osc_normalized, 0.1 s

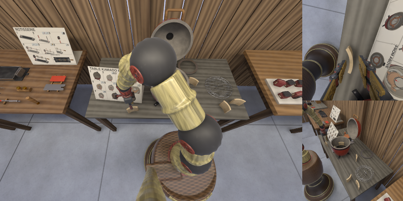R 423 323 113, 0 0 -100, 98 17 0, 38. Base. Camera 39 192 937, 45 -3 -89, -6 -100 0

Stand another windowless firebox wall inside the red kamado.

[-0.008, -0.003, -0.073, 0.000, 0.000, 0.000, 0.42, 0.000, 0.000, 0.000]
